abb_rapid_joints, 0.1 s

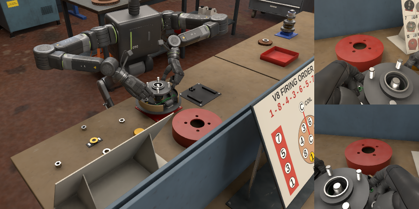R joints 107 75 -104 124 83 -35 61, 461 -185 931, -4 61 -79, 100 8 1, 31, tips 15 15 124, 15 78 125, 6 44 74, -10 40 66, -22 39 60. L joints 103 26 -98 123 42 -64 129, 451 -73 931, 5 -59 -80, -100 -8 -1, 31, tips 15 -15 124, 15 -79 125, 6 -43 74, -10 -40 66, -22 -39 60. Torso joints 214. Base. Camera 1394 -738 1639, -69 44 -58, 55 83 -3
T_ROB_R: MoveAbsJ [107.4,74.8,-103.7,123.6,82.6,-34.9,61.1], vmax, fine, tool0;
T_ROB_R: g_MoveTo 31.3;
T_ROB_R: Set_thumb [15.3,14.9,124.4];
T_ROB_R: Set_index [15.2,78.5,125.4];
T_ROB_R: Set_middle [6.4,43.9,73.9];
T_ROB_R: Set_ring [-10.2,39.9,66.0];
T_ROB_R: Set_little [-21.6,38.8,59.6];
T_ROB_L: MoveAbsJ [103.1,25.9,-98.1,122.7,42.1,-64.4,128.7], vmax, fine, tool0;
T_ROB_L: g_MoveTo 31.2;
T_ROB_L: Set_thumb [15.3,-14.9,124.2];
T_ROB_L: Set_index [15.0,-78.6,125.3];
T_ROB_L: Set_middle [6.0,-43.4,74.3];
T_ROB_L: Set_ring [-9.9,-40.1,66.2];
T_ROB_L: Set_little [-21.6,-39.3,59.8];
Set_torso [213.5];
Set_base [0.0,0.0,0.0];

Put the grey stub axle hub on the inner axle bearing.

T_ROB_R: MoveAbsJ [106.4,74.8,-103.9,123.6,82.1,-33.2,60.6], vmax, fine, tool0;
T_ROB_R: g_MoveTo 16.7;
T_ROB_R: Set_thumb [21.1,19.5,124.4];
T_ROB_R: Set_index [16.9,73.1,125.0];
T_ROB_R: Set_middle [6.4,43.0,73.4];
T_ROB_R: Set_ring [-10.2,39.8,65.9];
T_ROB_R: Set_little [-20.6,38.9,59.7];
T_ROB_L: MoveAbsJ [102.6,25.3,-98.3,122.4,41.0,-64.5,129.1], vmax, fine, tool0;
T_ROB_L: g_MoveTo 16.3;
T_ROB_L: Set_thumb [21.3,-18.9,125.2];
T_ROB_L: Set_index [15.9,-75.0,124.9];
T_ROB_L: Set_middle [6.0,-43.4,73.7];
T_ROB_L: Set_ring [-9.9,-40.8,65.8];
T_ROB_L: Set_little [-21.4,-39.3,59.8];
Set_base [0.0,-0.1,0.0];
